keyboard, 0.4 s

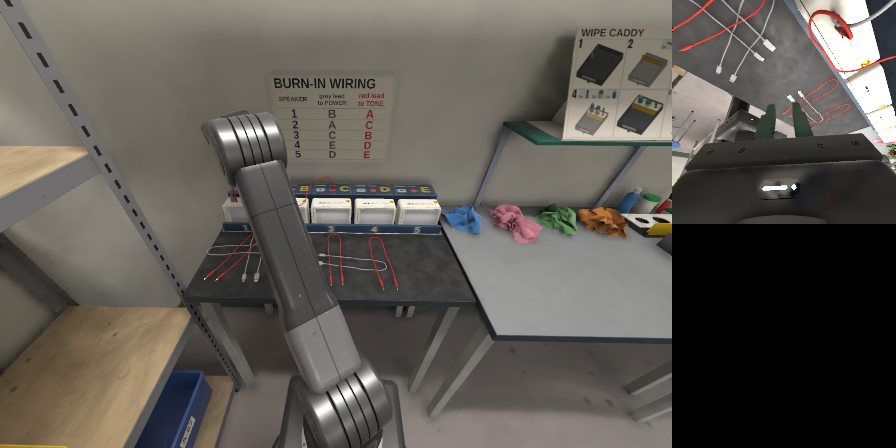R -203 425 674, 30 92 -25, 65 -1 76, 23. Base. Head 3 38. Camera 623, 0 62 79, 100 0 0

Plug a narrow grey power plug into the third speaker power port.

> a48 f51 s25 k6 q13 l9
